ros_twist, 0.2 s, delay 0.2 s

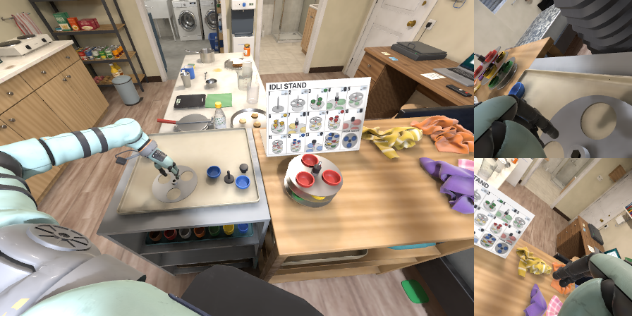R 393 -365 530, 0 0 -100, 100 0 0, 81, tips 13 -10 103, 18 89 104, 3 89 105. L 365 415 52, 0 -1 -100, -9 100 -1, 23, tips 13 -15 104, 13 -64 106, 6 -36 62. Base. Head 22 45. Camera 99 31 579, 61 26 -74, 37 -93 -2

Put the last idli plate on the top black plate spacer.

right_twist: {linear: {x: 0.000, y: 0.000, z: 0.000}, angular: {x: 0.00, y: 0.00, z: 0.00}}
right_gripper: {position: 0.081}
right_thumb: {thumb_x: 0.000, thumb_y: 0.000, thumb_z: 0.000}
right_index: {index_x: 0.000, index_y: 0.000, index_z: 0.000}
right_middle: {middle_x: 0.000, middle_y: 0.000, middle_z: 0.000}
left_twist: {linear: {x: 0.004, y: -0.010, z: -0.087}, angular: {x: 0.00, y: 0.00, z: 0.00}}
left_gripper: {position: 0.020}
left_thumb: {thumb_x: -0.001, thumb_y: -0.016, thumb_z: 0.000}
left_index: {index_x: 0.000, index_y: 0.015, index_z: 0.000}
left_middle: {middle_x: 0.000, middle_y: 0.000, middle_z: 0.000}
cmd_vel: {linear: {x: 0.000, y: 0.000}, angular: {z: 0.00}}
head: {pan: 0.00, tilt: 0.00}
